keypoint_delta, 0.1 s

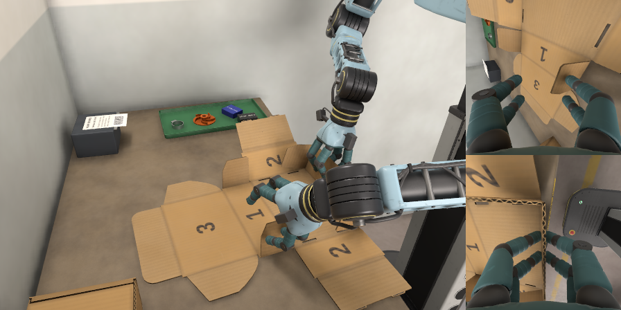R 216 518 708, -20 98 -7, 92 21 34, 0, tips 19 -8 128, 19 5 128, -19 5 128, -19 -8 128. L 64 467 500, -43 71 56, 42 71 -57, 64, tips 19 41 131, 19 -40 131, -19 -39 131, -19 40 131. Base. Camera 554, 0 55 83, 100 1 0

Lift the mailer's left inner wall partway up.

R500500500500500500500500500t500510495i500479486m500479487r500525483 L525489452503503497499496502t500502500i500497500m500497500r500503500 B500500500
